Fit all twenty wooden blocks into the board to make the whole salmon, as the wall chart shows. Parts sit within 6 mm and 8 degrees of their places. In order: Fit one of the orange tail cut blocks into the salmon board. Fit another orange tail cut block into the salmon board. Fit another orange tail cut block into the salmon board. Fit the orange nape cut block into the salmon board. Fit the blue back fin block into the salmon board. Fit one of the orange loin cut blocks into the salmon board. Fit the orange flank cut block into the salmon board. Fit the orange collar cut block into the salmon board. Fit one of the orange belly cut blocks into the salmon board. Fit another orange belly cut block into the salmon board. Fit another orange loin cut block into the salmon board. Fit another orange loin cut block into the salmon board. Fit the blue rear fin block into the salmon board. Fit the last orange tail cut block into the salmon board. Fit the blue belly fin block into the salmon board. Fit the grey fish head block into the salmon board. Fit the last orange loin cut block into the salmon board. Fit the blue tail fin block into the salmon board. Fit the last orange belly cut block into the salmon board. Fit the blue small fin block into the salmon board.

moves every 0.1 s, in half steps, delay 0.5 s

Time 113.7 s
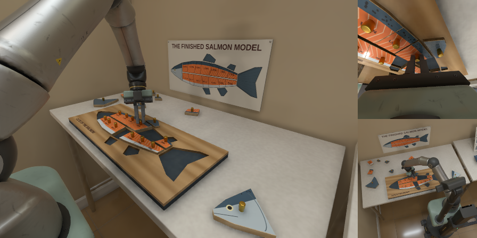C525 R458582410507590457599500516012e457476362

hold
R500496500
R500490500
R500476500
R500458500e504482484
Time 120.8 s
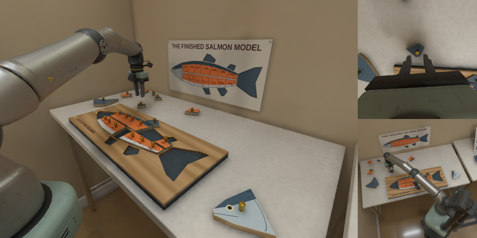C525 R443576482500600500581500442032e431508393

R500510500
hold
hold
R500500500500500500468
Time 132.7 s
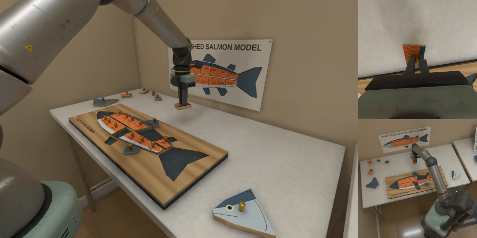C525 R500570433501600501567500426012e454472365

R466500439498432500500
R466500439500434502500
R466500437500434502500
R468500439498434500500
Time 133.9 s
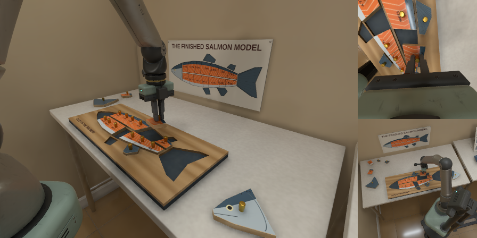C525 R478571393500600500578500563012e449450334

R500508500
R500506500
hold
hold
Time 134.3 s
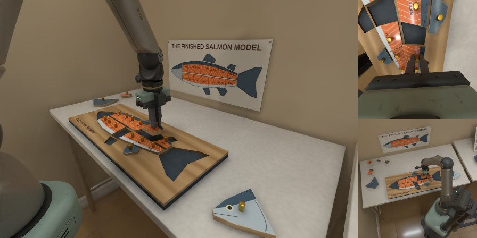C525 R476575391500600500570500571012e451450334

hold
hold
hold
R502500500
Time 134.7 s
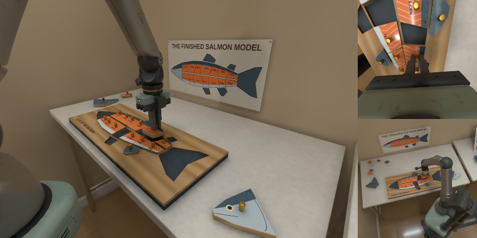C525 R476577391500600500570500571012e452451335

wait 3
R500502500
R500504500
R500506500
R500508500
R500510500
R500510500
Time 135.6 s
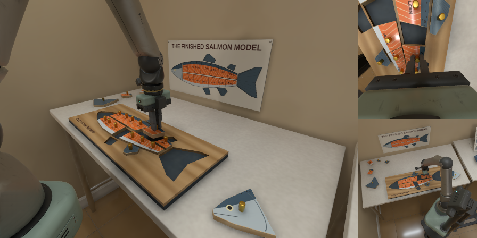C525 R476577391500600500570500571012e452451335

R500510500
R500510500
R500508500
R500508500
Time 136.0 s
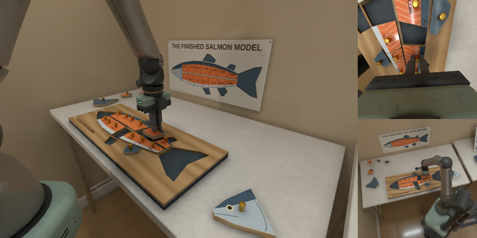C525 R476579391500600500570500571012e453452336

R503508496
R505506493
R505504493
R504502497
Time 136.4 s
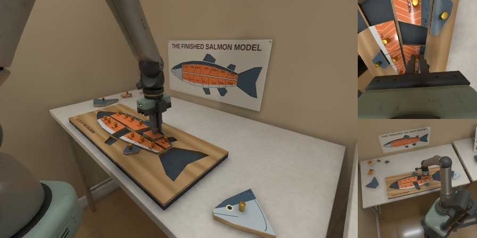C525 R476581391500600500570500571012e454453337

hold
hold
hold
R500502500500500500513
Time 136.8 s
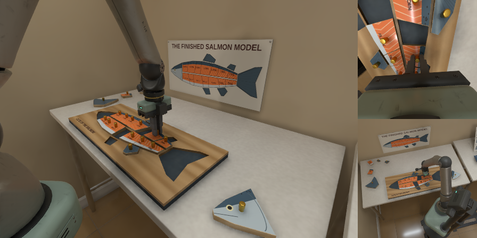C525 R477583390500600500570500571012e455453338

hold
hold
hold
R500494500
R500486500
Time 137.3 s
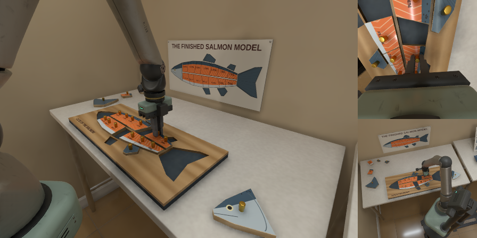C525 R477583389500600500570500571012e455453338

R499474504500498500500
R498460512498496500500
R496460532497486496507
R492476561493474491500
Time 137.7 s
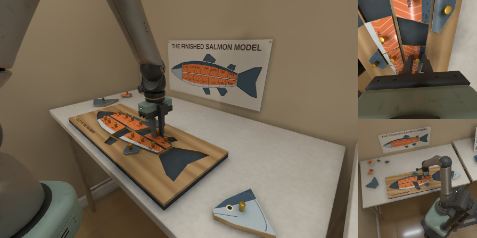C525 R477583389500600500570500571025e455453338

R490492589490462487500
R489498610488454482500
R488500617491452481500
R486500619492452481500
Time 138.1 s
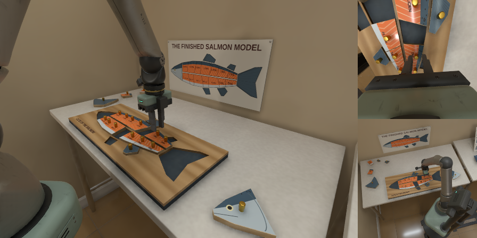C525 R477576391501600499568500573025e453451335

R486500619495450479500
R486500619497450477500
R486500619499450478500
R488500619501450478500
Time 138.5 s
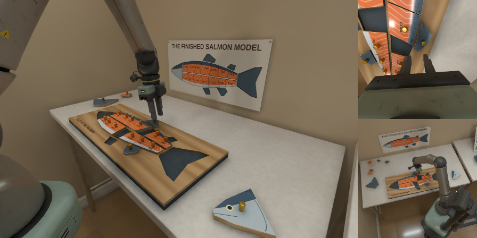C525 R475574412513599494543500590032e451456346

R488500619503450478500
R486500617507450479500
R488500617509448479500
R488500619509448479500
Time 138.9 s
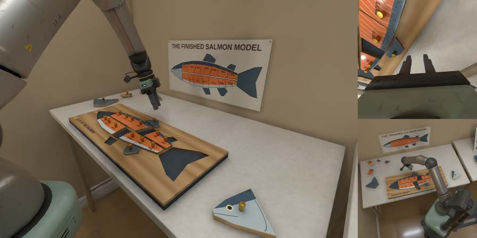C525 R472574438530595497507501600032e448467363

R488500619511450481500
R488500619515450482500
R488500619517448482500
R488500619516448484500
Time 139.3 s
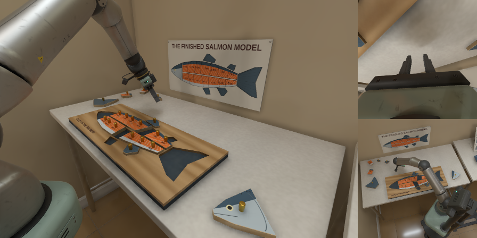C525 R469574464543589513470500595032e442478375

R489500614516452488500
R490500604517456490500
R494502578515466492500
R498506546511480495500
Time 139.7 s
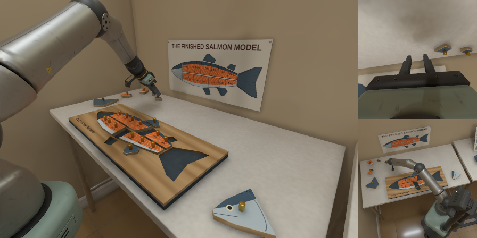C525 R467574490546581537437501577032e439490384

R501506522506490499500
R501504508
hold
hold
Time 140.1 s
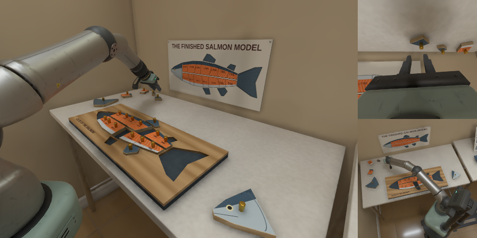C525 R464575513536572559414500552032e439507391

hold
R502510500
R502522500
R500532500
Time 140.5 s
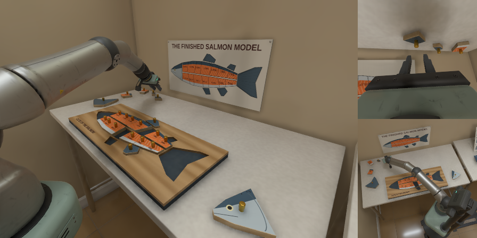C525 R464576518533570564411500546032e440514392

R498534500
R500530500
R502522500
R500512500
hold
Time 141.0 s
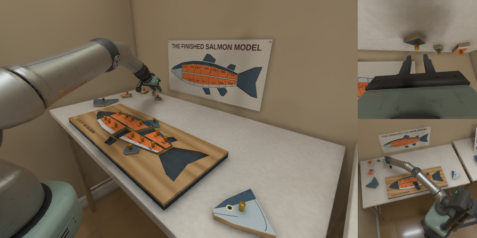C525 R464578518533570564411500546032e440515393

hold
R500502500500500500468
hold
R500500500
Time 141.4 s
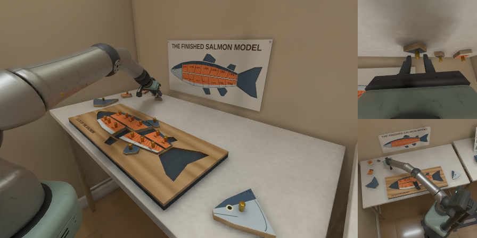C525 R464584518533570564411500546032e439518393

hold
hold
hold
R502492500
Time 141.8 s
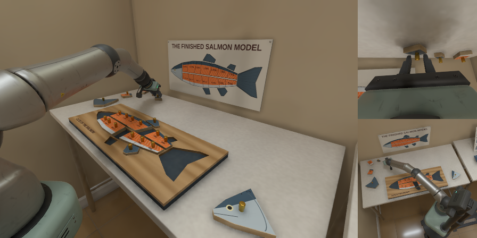C525 R464585518533570564411500546024e439519393

R502480500
R500458498500502500500
R499438494500506500500
R495434475500520500500e491440489
R492444455498534500500
R489464434498552500500
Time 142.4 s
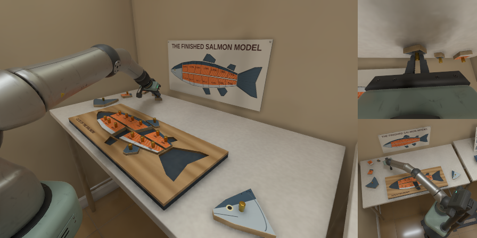C525 R464585518533570564411500546012e439519393

R485484417500566500500
R484496409500572500500
R485500405498572500500
R485502405498574500500
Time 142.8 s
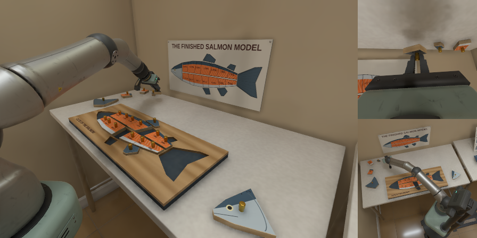C525 R464573515537570561415499552012e439509392

R483502405498574500500
R481502405498574500500
R480502407498572500500
R480502407498572500500
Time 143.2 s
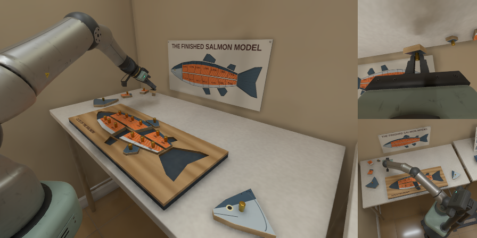C525 R461568499560570540445499584012e428498390

R479502404498574500500
R479502404498574500500
R480502407498574500500
R478502406498574502500
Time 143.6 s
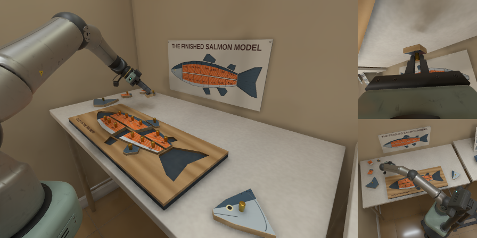C525 R457568478571570503497499600012e420499391

R476500406500572502500e540476489
R478500406500572500500
R478500406498574502500
R478502408498574502500
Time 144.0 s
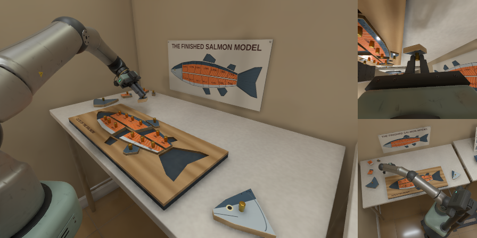C525 R453568458563570465549499587012e419501391

R478500410500574502500
R476500410500574502500
R478500410500574500500
R477500412500574500500
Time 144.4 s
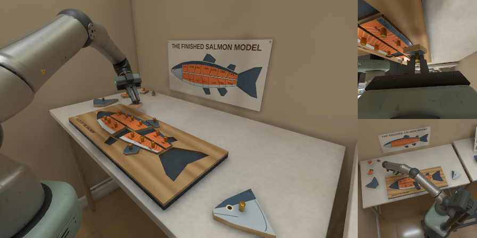C525 R448568437536570438587499550012e426495389

R477500412500572502500
R477500412500572502500
R479500414500572500500
R482502423500566500500
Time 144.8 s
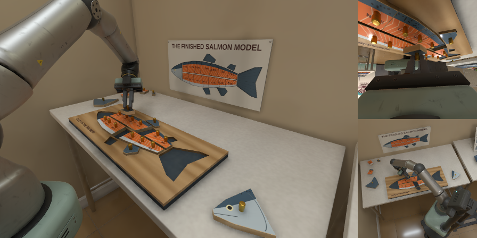C525 R443568417498570428600500497012e436483381

R484506435500556500500
R489520458500536500500
R495530479500518500500
R499530494
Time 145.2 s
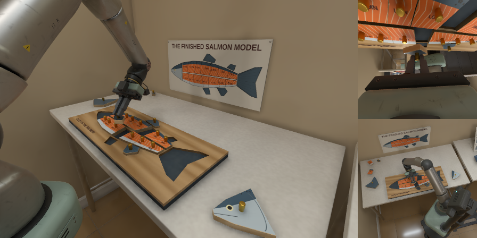C525 R438568398461570439584500446012e442469367

R500522498500502500500
R500516500
R500510500
R500508500
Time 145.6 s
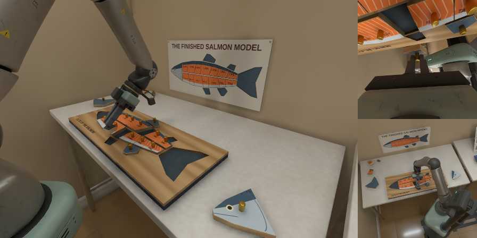C525 R434570384441570460556500417012e445460356

R500506500
hold
hold
R500502500
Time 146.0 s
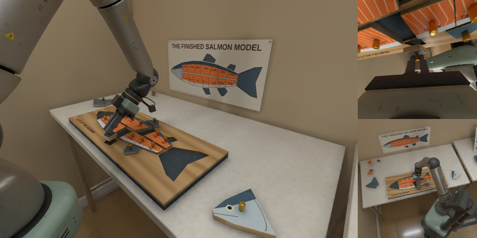C525 R434576383440570461554500416012e447462358

R500504500
R500506500
R500506500
R500508500
R500510500
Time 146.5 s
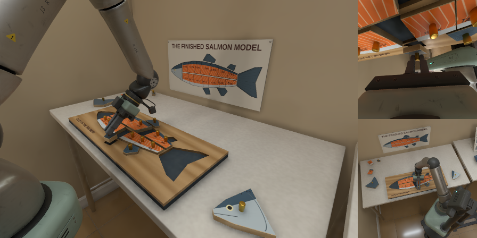C525 R434577383440570461554500416012e447462358

R500510500
R500508500
R500508500
R500508500
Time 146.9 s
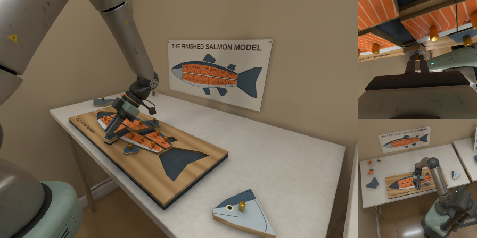C525 R434578383440570461554500416012e447463359

hold
hold
R500502500500500500513
hold
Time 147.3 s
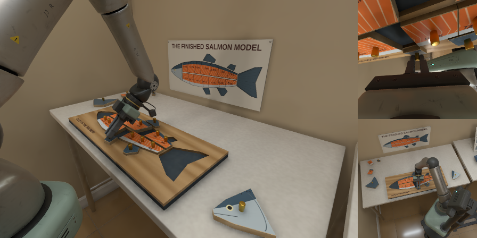C525 R434580383440570461554500416012e448464360

hold
hold
R500498500
R500492500
